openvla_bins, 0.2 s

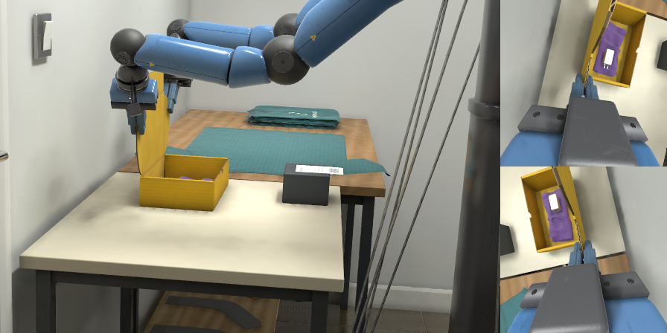R -215 -154 2157, -13 92 -38, -99 -7 15, 7. L -248 -88 1844, -1 69 73, 100 5 -2, 7. Base. Camera 510, 4 -98 -21

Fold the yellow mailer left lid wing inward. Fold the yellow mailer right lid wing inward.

132 129 126 131 165 135 21 133 128 129 127 91 121 12 128 128 128
